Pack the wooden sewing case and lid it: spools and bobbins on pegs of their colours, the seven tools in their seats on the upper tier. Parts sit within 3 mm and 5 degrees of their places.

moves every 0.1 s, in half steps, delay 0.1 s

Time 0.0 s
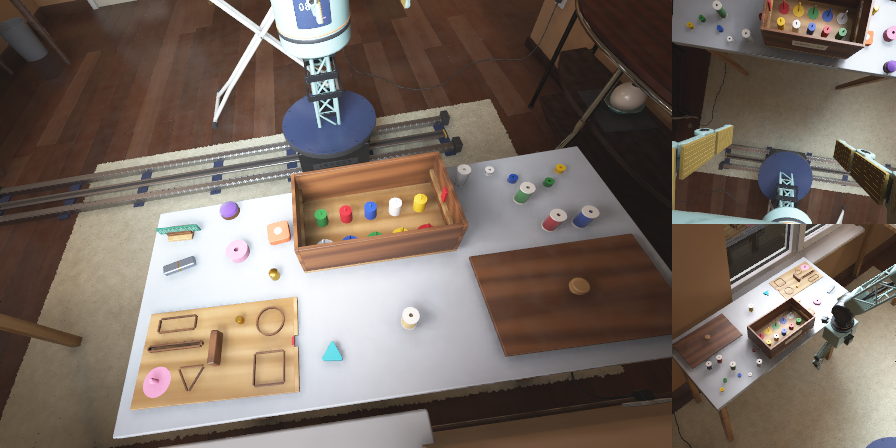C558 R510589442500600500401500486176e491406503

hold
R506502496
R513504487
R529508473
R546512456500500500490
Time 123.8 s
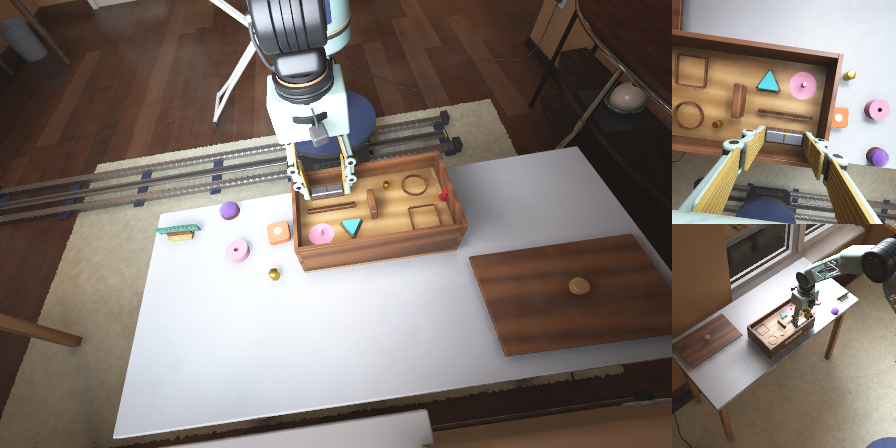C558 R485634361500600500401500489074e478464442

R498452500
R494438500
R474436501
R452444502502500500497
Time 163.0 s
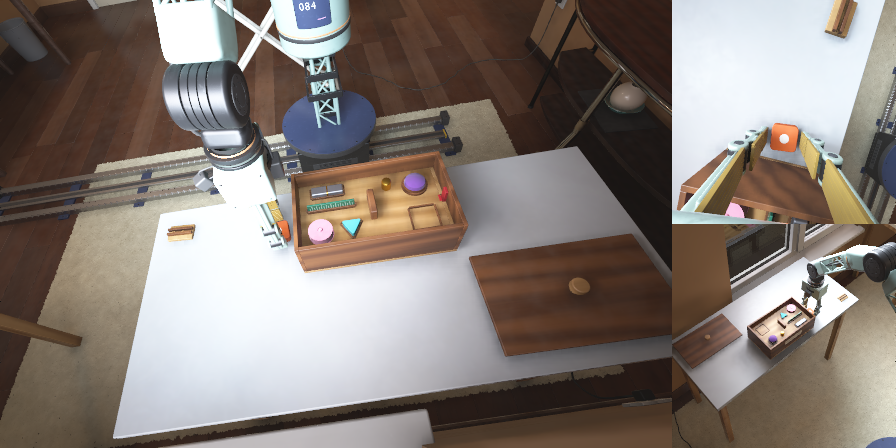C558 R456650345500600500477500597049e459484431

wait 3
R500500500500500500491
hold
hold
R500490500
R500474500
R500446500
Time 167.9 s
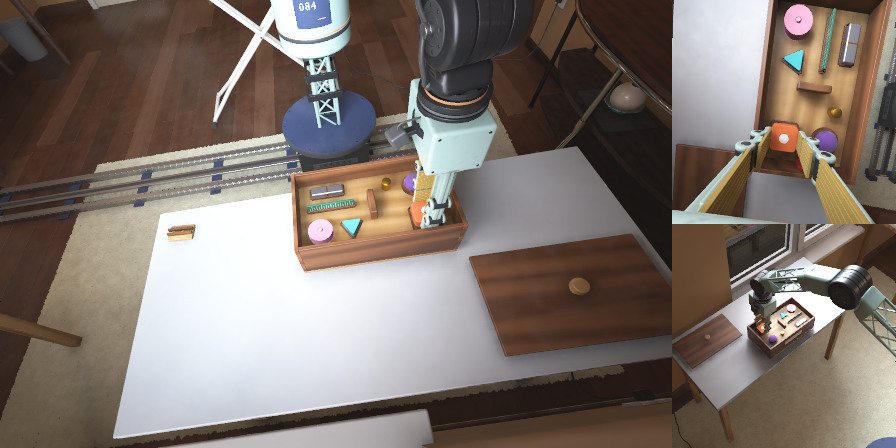C558 R535630341500600500486500599049e508483437

R500466500500472500500
R500480500500464500500
R500492500502462500500
R500492500502462500500
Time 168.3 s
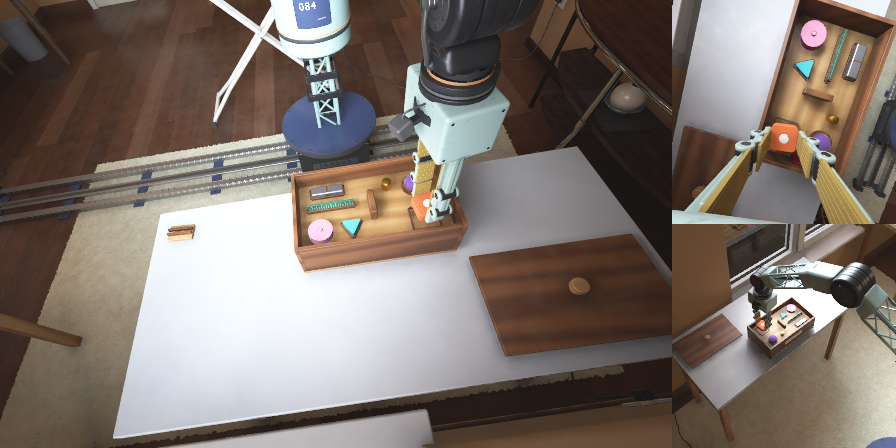C558 R535625341500600500466500594049e507480438

R500496500500462500500
R500498500500462500500
R500498500500462500500
R500502500500462500500
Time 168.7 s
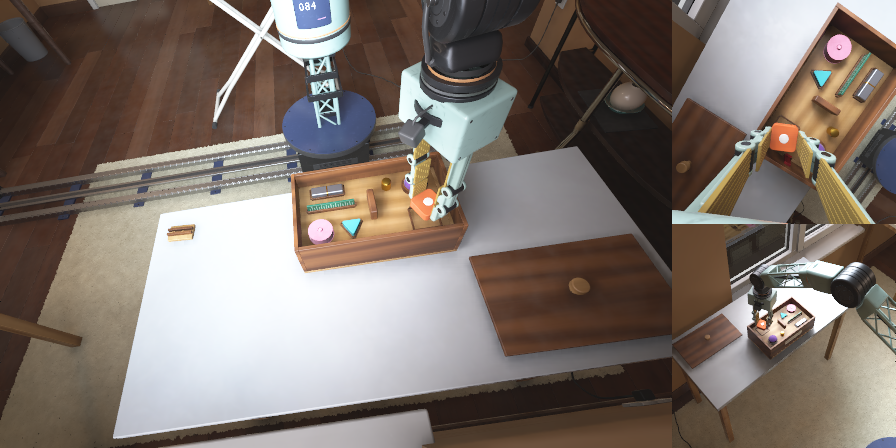C558 R535624341500600500442500581049e507480438

R500500500500462500500
R500500500500462500500
R500500500500462500500
R500502500500462500500
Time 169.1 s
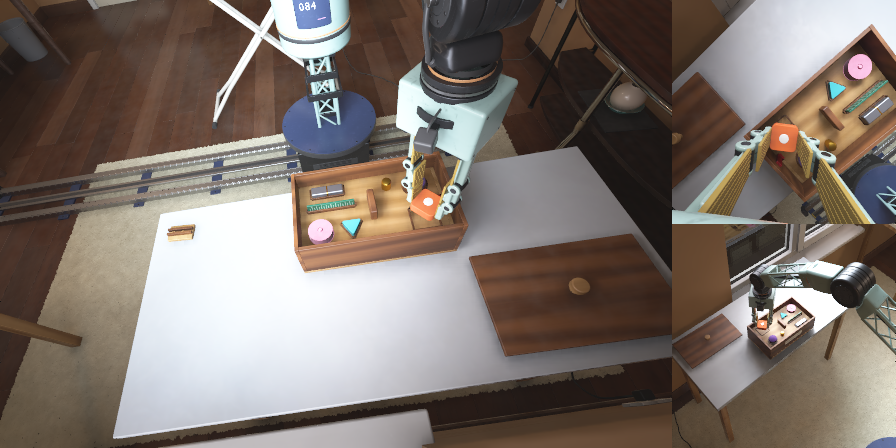C558 R535624341500600500422500562049e507480438

R500502500500462500500
R500502500500462500500
R500502500500462500500
R500504500500462500500
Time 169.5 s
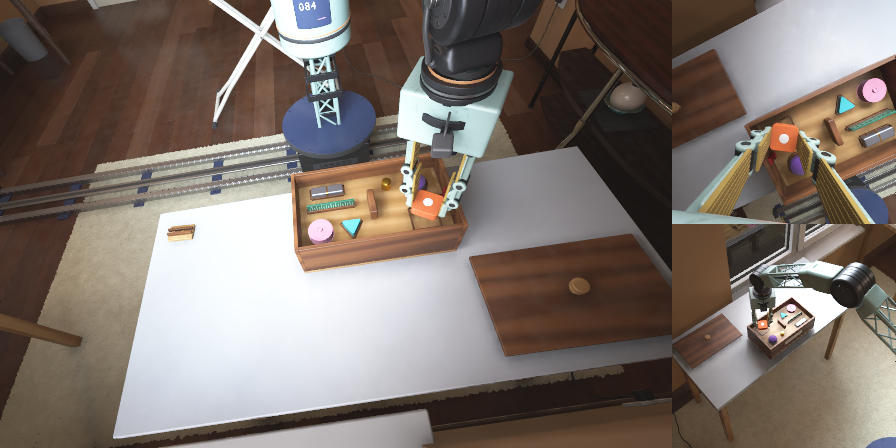C558 R535625341500600500408500538049e507480438

R500506500500462500500
R500508500500462500500
R500508500500462500500
R500510500500462500500
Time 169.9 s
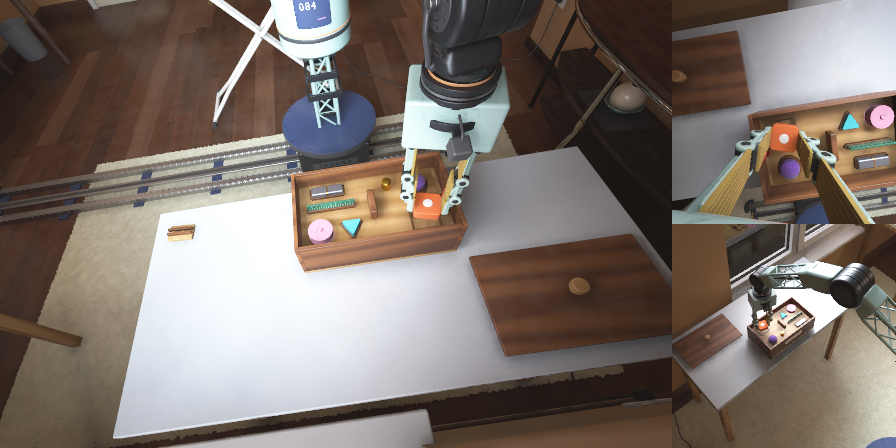C558 R535626341500600500401500512049e507481438

R500514500500468500500
R500518500498474500500
R500518500498486500500
R500510500
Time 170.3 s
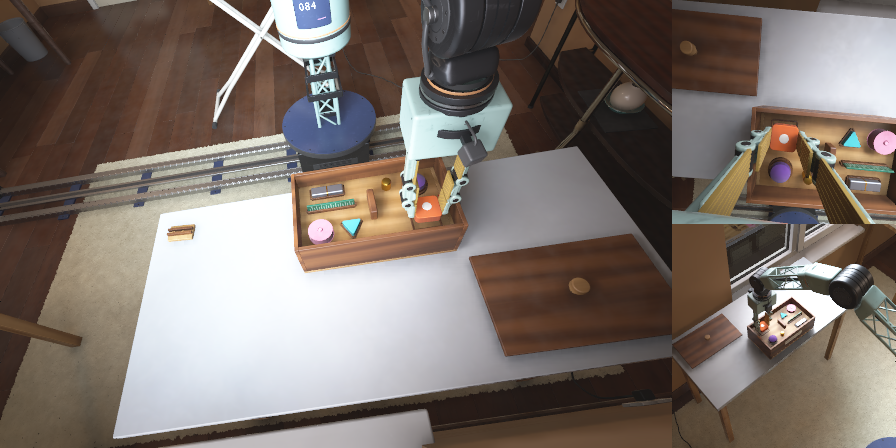C558 R535630341500600500401500489049e508483437

R500504498500500500500
R500502500
hold
hold
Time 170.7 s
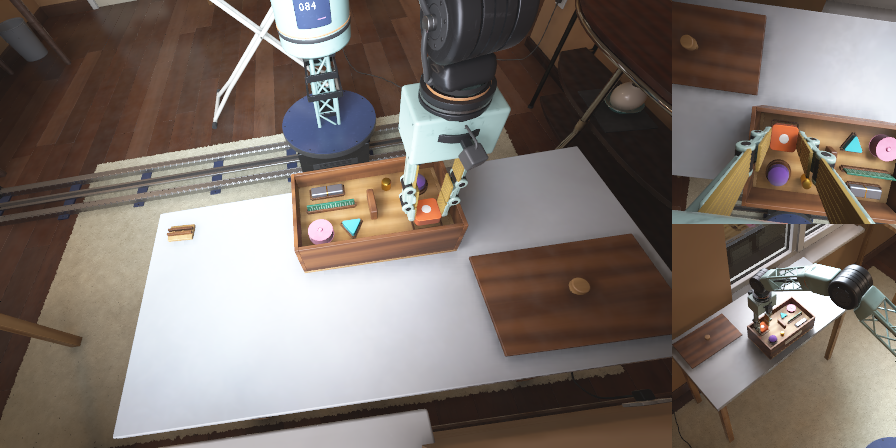C558 R535630341500600500401500489049e508483437

R500504500
R502508500
R502514500
R500514500500498500500
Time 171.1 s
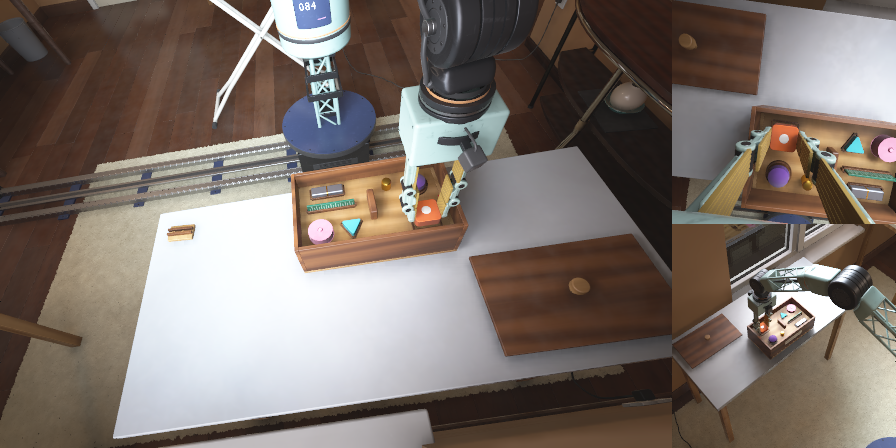C558 R536632341500600500401500489049e508484437

R500512500
R500508500
R500504500
hold
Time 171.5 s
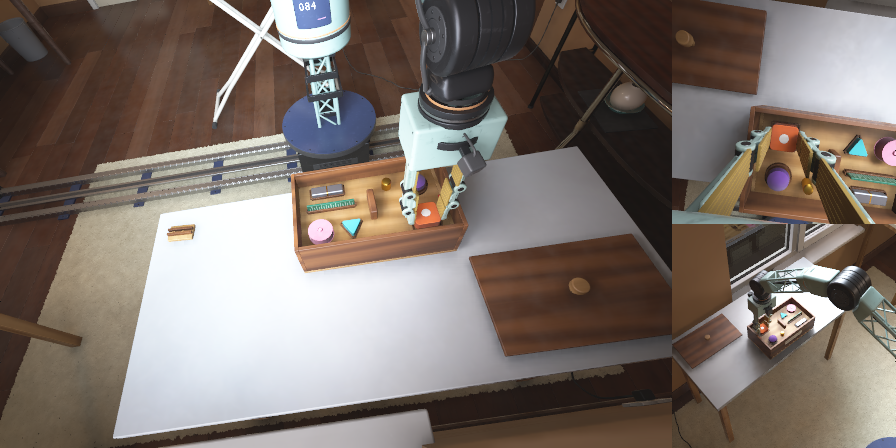C558 R535634341500600500401500488049e508485436

hold
R500500500500500500510
R500500500500500500505
hold
hold
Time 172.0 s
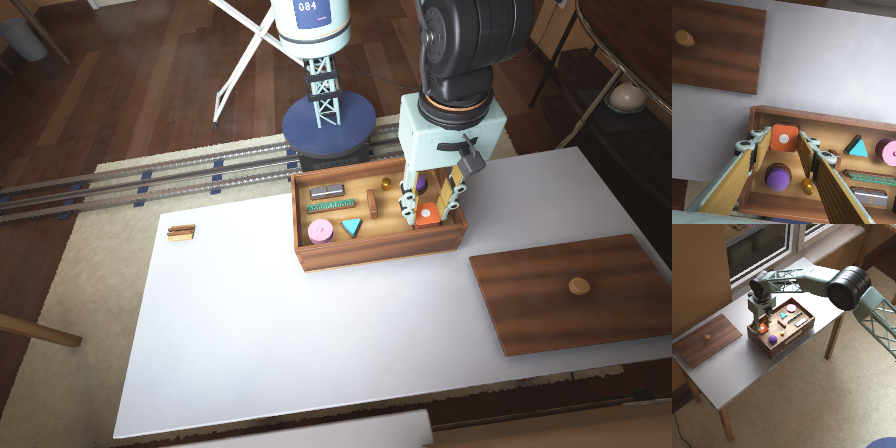C558 R535634341500600500401500488055e508485436

hold
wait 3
R500488500
R500472500
R500450500
